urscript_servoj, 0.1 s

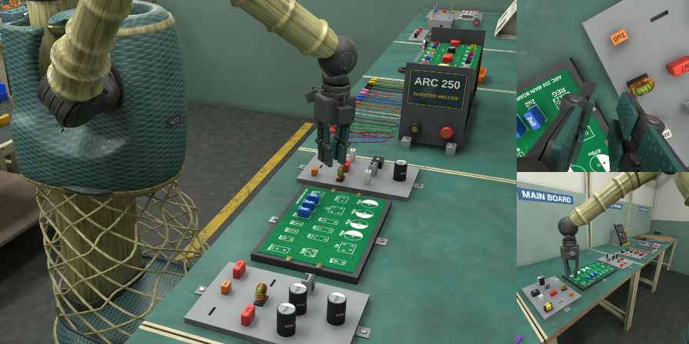R joints 143 13 37 108 -40 -54 88, 673 -20 84, 0 0 -100, 59 81 0, 22. Torso joints 454. Base. Camera 1155 -1192 639, -45 78 -43, 87 50 0
servoj([2.4901, 0.2302, 0.6456, 1.8846, -0.6908, -0.9372, 1.5282])
rq_move(204)
set_torso([0.454])
set_base([0.000, 0.000, 0.0000])

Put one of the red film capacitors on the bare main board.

servoj([2.5161, 0.0820, 0.6171, 1.8370, -0.5365, -0.8822, 1.9041])
